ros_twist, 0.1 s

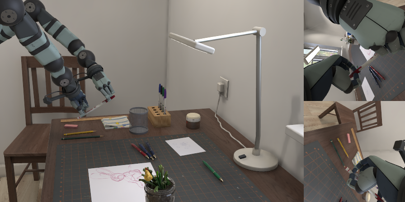R 494 -30 125, 40 -14 -91, 10 99 -11, 0, tips 15 30 90, 16 43 91, 5 38 53, -9 36 47. L 592 -34 179, 46 -14 -88, -6 98 -19, 0, tips 13 -30 90, 16 -46 91, 5 -38 53, -9 -37 47. Camera 463 -1209 563, 23 92 -31, 97 -24 1

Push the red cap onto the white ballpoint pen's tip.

right_twist: {linear: {x: 0.000, y: 0.000, z: 0.000}, angular: {x: 0.00, y: 0.00, z: 0.00}}
right_gripper: {position: 0.000}
right_thumb: {thumb_x: 0.000, thumb_y: 0.000, thumb_z: 0.000}
right_index: {index_x: 0.000, index_y: 0.000, index_z: 0.000}
right_middle: {middle_x: 0.000, middle_y: 0.000, middle_z: 0.000}
right_ring: {ring_x: 0.000, ring_y: 0.000, ring_z: 0.000}
left_twist: {linear: {x: -0.010, y: 0.007, z: -0.004}, angular: {x: -0.12, y: 0.07, z: 0.16}}
left_gripper: {position: 0.000}
left_thumb: {thumb_x: 0.000, thumb_y: 0.000, thumb_z: 0.000}
left_index: {index_x: 0.000, index_y: 0.000, index_z: 0.000}
left_middle: {middle_x: 0.000, middle_y: 0.000, middle_z: 0.000}
left_ring: {ring_x: 0.000, ring_y: 0.000, ring_z: 0.000}
